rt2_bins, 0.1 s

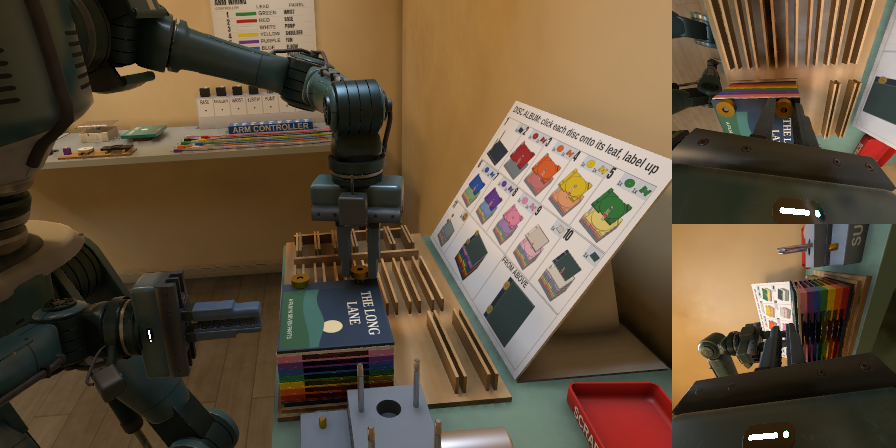R 356 -7 108, 93 36 1, 5 -10 -99, 8. L 450 129 113, 0 0 -100, 100 9 0, 24. Base. Camera 603 -435 421, -28 88 -39, 96 29 -5

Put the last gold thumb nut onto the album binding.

0 128 128 128 128 128 128 234 128 128 127 128 128 128 255 128 128 128
